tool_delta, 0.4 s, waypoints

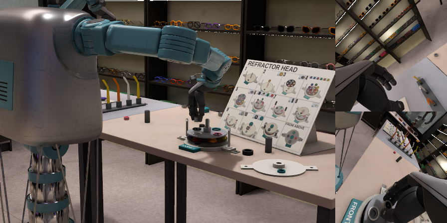R 100 373 1678, 0 100 0, -39 0 92, 15, tips 15 30 124, 24 59 126, 6 61 125. L -266 144 2310, 0 100 0, -58 0 -82, 36, tips 15 -21 125, 24 -72 125, 6 -73 125. Base. Camera 1340, 0 21 98, 100 0 0

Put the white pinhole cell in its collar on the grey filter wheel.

R503494529499501497486t501511497i499494498m499496499 L500500500500500500501t500500500i500500500m500501500 B500500500
